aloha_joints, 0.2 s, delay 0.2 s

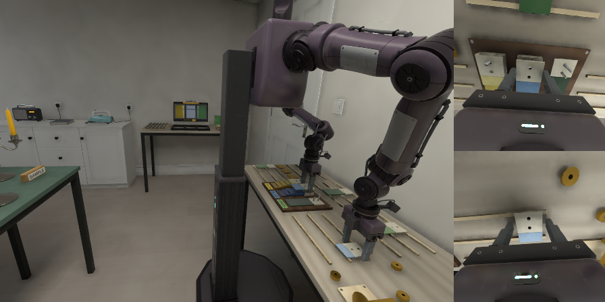R joints 39 76 -102 105 -30 -24 106, 234 -362 22, 0 0 -100, 1 -100 0, 69. L joints 46 17 -97 94 -71 -43 162, 272 8 56, 0 0 -100, 0 -100 0, 55. Torso joints 886. Base. Camera -266 -824 478, 16 95 -28, 99 -15 4
[0.809, 0.304, -1.686, 1.644, -1.240, -0.745, 2.830, 0.50, 0.688, 1.327, -1.782, 1.840, -0.528, -0.425, 1.856, 0.63, 0.886, 0.000, 0.000, 0.000]

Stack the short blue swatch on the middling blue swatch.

[0.786, 0.305, -1.705, 1.596, -1.159, -0.750, 2.762, 0.41, 0.685, 1.322, -1.783, 1.834, -0.523, -0.424, 1.854, 0.63, 0.886, 0.000, 0.000, 0.000]
